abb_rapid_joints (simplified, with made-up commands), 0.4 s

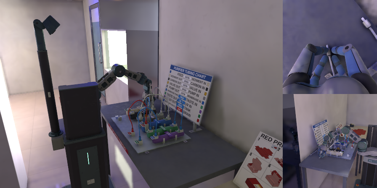R joints 51 39 46 79 -20 40 101, 253 -656 21, 26 -23 -94, -97 -9 -24, 22, tips 0 -21 157, 21 0 157, 0 21 157, -21 0 157. Torso joints 573. Base. Camera -1362 119 728, 87 -37 -32, -40 -92 -2
MoveAbsJ [51.5,38.9,45.8,79.0,-19.8,39.5,100.8], v10, fine, tool0;
g_MoveTo 22.5;
Set_thumb [0.0,-20.6,157.0];
Set_index [20.6,0.0,157.4];
Set_middle [0.0,20.9,157.5];
Set_ring [-21.0,0.0,157.3];
Set_torso [573.4];
Set_base [0.0,0.0,0.0];

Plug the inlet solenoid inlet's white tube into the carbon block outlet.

MoveAbsJ [51.5,38.9,46.0,79.0,-19.7,39.4,100.8], v10, fine, tool0;
g_MoveTo 12.2;
Set_thumb [0.0,-15.3,157.1];
Set_index [13.9,0.0,157.4];
Set_middle [0.0,14.1,157.5];
Set_ring [-14.6,0.0,157.4];
